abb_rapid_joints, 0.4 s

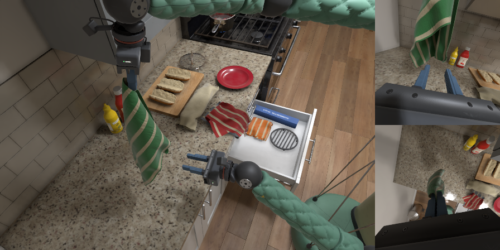R joints 99 8 -75 55 81 -99 39, 1003 57 974, 19 3 -98, 13 -99 0, 2. L joints 18 10 -22 107 -2 -36 18, 887 76 630, 96 -26 -9, -27 -96 0, 37. Torso joints 866. Base. Camera 796 518 1366, 11 -64 -76, -99 -7 -8
T_ROB_R: MoveAbsJ [99.2,7.7,-75.4,55.1,80.6,-99.0,39.2], vmax, fine, tool0;
T_ROB_R: g_MoveTo 1.9;
T_ROB_L: MoveAbsJ [18.2,10.4,-21.6,107.2,-2.1,-36.3,17.8], vmax, fine, tool0;
T_ROB_L: g_MoveTo 37.4;
Set_torso [866.4];
Set_base [0.0,0.0,0.0];

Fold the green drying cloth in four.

T_ROB_R: MoveAbsJ [99.6,3.5,-75.5,49.1,79.7,-98.2,37.5], vmax, fine, tool0;
T_ROB_R: g_MoveTo 0.0;
T_ROB_L: MoveAbsJ [18.1,-4.2,-15.6,100.7,-23.8,-35.8,21.8], vmax, fine, tool0;
Set_base [0.1,-0.1,0.0];
